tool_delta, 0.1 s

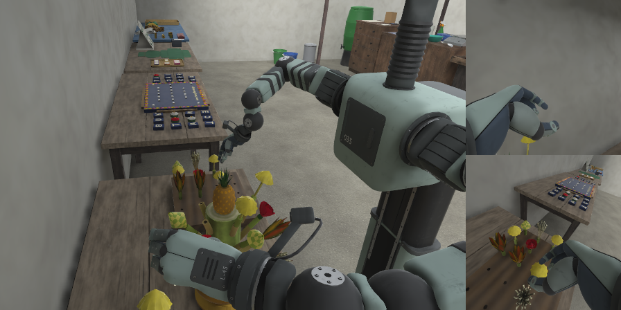R -28 595 1069, -41 84 -36, -27 26 93, 16, tips 13 19 104, 12 60 105, 5 37 62, -9 34 56. L -70 299 318, -48 50 72, 84 50 21, 16, tips 13 -19 104, 13 -59 105, 6 -36 62, -9 -33 55. Base. Camera 1513, 1 47 88, 100 -3 0

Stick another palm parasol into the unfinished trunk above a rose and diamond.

R464553491478510511499t500499500i500499500m500500500r500500499 L500500500500500500501t500500500i500500500m500500500r500500499 B500500500
